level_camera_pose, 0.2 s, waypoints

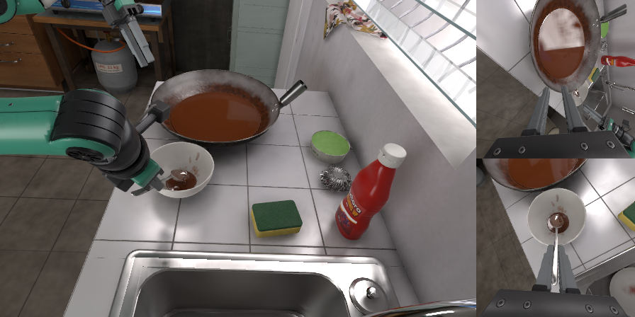R -128 415 344, 6 90 44, 82 21 -54, 9. L -212 341 688, 47 79 -40, 69 -61 -40, 24. Base. Camera 513, 5 70 71, 100 -7 0
R468604336506590544582521446009 L447585422547579460569439460024 B500500500

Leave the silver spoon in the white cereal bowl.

R468605336517591539590501457000
